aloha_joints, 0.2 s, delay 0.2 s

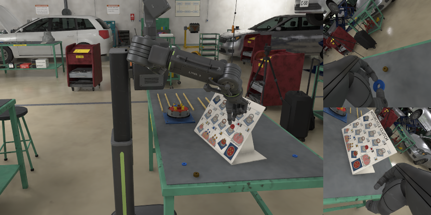R joints 53 117 -70 99 142 -63 -80, 304 -519 1139, 0 0 -100, 64 77 0, 15, tips 13 20 104, 13 58 105, 5 36 62, -8 34 55, -18 33 50. L joints 53 43 -47 66 31 -69 54, 651 416 1003, 0 0 -100, -80 -60 0, 9, tips 14 -24 91, 15 -53 91, 5 -38 53, -8 -35 48, -18 -35 43. Torso joints 851. Base. Camera -68 -1450 1504, 12 94 -31, 99 -12 0
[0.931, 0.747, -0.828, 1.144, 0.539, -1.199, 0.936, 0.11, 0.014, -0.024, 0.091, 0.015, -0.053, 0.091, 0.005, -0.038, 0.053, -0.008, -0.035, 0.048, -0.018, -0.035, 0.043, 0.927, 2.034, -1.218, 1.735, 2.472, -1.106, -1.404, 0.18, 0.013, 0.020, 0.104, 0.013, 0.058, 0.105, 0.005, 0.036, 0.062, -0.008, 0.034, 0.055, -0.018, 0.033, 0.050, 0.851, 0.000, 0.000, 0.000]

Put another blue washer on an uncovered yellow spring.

[0.933, 0.745, -0.828, 1.138, 0.539, -1.198, 0.934, 0.00, 0.014, -0.030, 0.088, 0.016, -0.048, 0.088, 0.005, -0.038, 0.053, -0.008, -0.035, 0.047, -0.018, -0.034, 0.044, 0.926, 2.031, -1.216, 1.733, 2.470, -1.106, -1.402, 0.18, 0.013, 0.020, 0.104, 0.013, 0.058, 0.105, 0.005, 0.036, 0.062, -0.008, 0.034, 0.055, -0.018, 0.033, 0.050, 0.851, -0.009, -0.042, 0.166]
